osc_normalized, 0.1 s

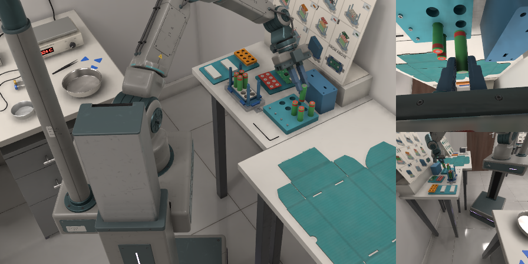R 360 -474 906, -56 -35 -75, 53 -85 1, 17. Base. Camera -835 -232 1899, 71 6 -70, 2 -100 -6

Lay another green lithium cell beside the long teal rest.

[0.066, 0.055, 0.010, 0.048, -0.087, 0.036, 1.00, 0.000, 0.000, 0.000]
